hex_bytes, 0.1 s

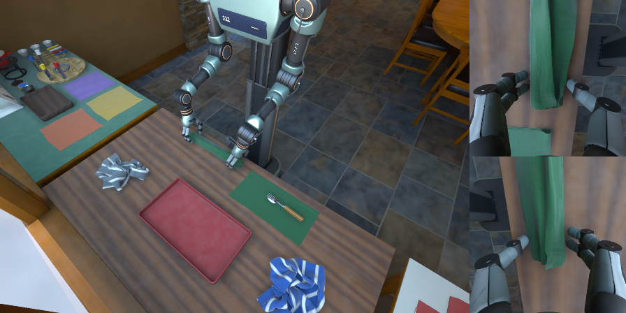R -217 926 872, 16 97 -17, -62 -3 -78, 61, tips 0 -40 145, 12 39 147, -12 39 147. L 1 926 705, -22 97 13, 62 4 79, 61, tips 0 39 145, 12 -38 146, -12 -38 146. Base. Camera 1724, 0 78 62, 100 0 0

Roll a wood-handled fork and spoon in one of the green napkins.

8008008008008008008278008178008007F180080080080080080080080080080084A8007EB80080081480080080C7FF800800800
